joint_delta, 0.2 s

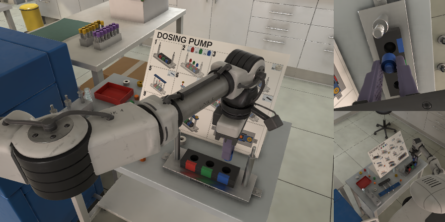R joints 86 92 -91 69 92 -91 -109, 635 -493 106, -2 -1 -100, -100 -4 2, 21. Torso joints 683. Base. Camera 167 -597 579, 68 41 -61, 50 -86 -1

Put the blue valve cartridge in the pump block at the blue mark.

R502498499501497503499492
